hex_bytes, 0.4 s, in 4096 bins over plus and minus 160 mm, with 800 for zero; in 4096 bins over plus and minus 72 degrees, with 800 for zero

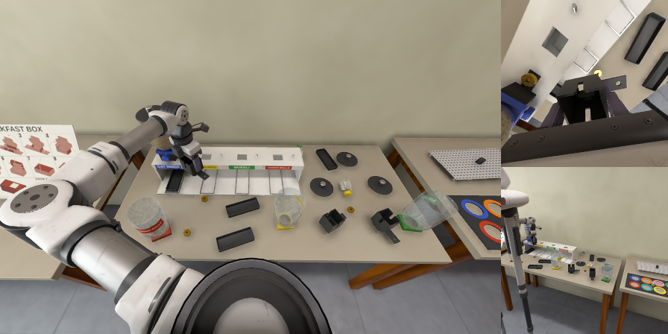R -227 544 495, 0 100 0, 79 0 -62, 61. Base. Head 1 49. Camera 735, 0 75 66, 100 0 0

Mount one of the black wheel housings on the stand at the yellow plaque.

A946E17097F87FB63D790800800800800800
